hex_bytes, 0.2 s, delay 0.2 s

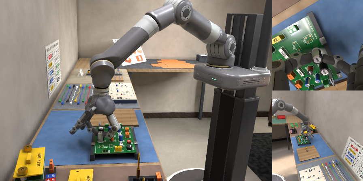R -128 473 936, -3 100 2, -92 -4 39, 21, tips 0 -24 158, 30 112 168, 0 20 160, -30 106 171. Base. Camera 518, 1 29 96, 100 -3 0

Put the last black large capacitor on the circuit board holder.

8027FF81E800800800F608008008008007F180D800800800800800800800800800
